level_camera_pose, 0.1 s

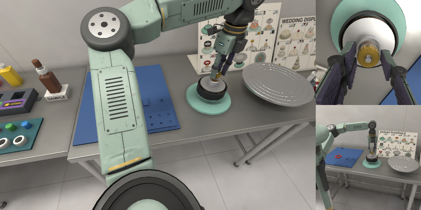R 226 340 450, 0 100 0, -79 0 -61, 36. Base. Head -10 50. Camera 485, 0 77 64, 100 0 0
R557585363500600500421500439036 B500500500 E500500

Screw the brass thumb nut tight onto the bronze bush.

R557585363500600500421500439026 E500499
